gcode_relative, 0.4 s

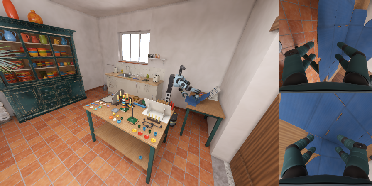R 463 -173 103, 7 28 -96, -46 86 22, 56, tips 18 -36 131, 19 36 131, -19 36 131, -19 -36 131. L 294 53 37, 73 -11 -68, 68 -5 74, 57, tips 19 37 131, 19 -36 131, -19 -36 131, -19 36 131. Base. Camera 70 -2264 958, -36 84 -40, 91 41 5

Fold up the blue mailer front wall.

T1 G91 G1 X7.2 Y60.3 Z-26.2 A-10.8 B3.7 C-22.9 S56.1
T2 G91 G1 X34.5 Y-3.8 Z-15.1 A0.3 B-0.2 C-0.2 S56.9
